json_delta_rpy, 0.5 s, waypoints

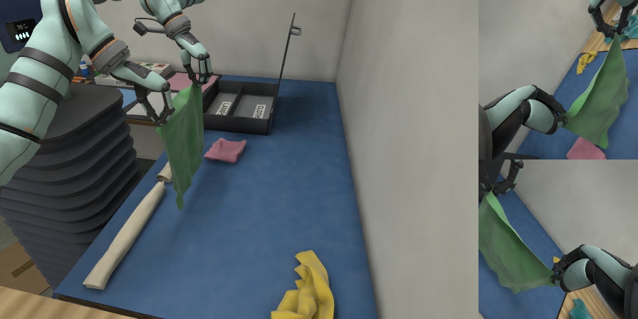R 389 -100 279, 1 0 -100, 99 17 1, 0, tips 11 38 102, 18 46 105, 3 45 104. L 390 100 280, -1 0 -100, -97 25 1, 0, tips 13 -36 102, 18 -47 104, 3 -45 104. Base. Camera 662 -528 527, -21 79 -58, 97 25 0

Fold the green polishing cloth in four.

{"right": {"position": {"x": -9.3, "y": -0.2, "z": -8.5}, "rotation": {"roll": -0.1, "pitch": 0.3, "yaw": 0.0}, "thumb": {"thumb_x": 2.6, "thumb_y": 7.4, "thumb_z": -2.6}, "index": {"index_x": -1.1, "index_y": -6.8, "index_z": -2.7}, "middle": {"middle_x": 0.1, "middle_y": -0.8, "middle_z": -0.3}}, "left": {"position": {"x": -10.1, "y": -0.3, "z": -9.7}, "rotation": {"roll": 0.1, "pitch": -0.4, "yaw": 0.5}, "thumb": {"thumb_x": 1.1, "thumb_y": -7.5, "thumb_z": -2.9}, "index": {"index_x": -0.8, "index_y": 4.8, "index_z": -1.4}, "middle": {"middle_x": 0.0, "middle_y": 0.8, "middle_z": -0.3}}, "base": {"forward": -0.1, "left": 0.0, "turn_left": 0.0}}
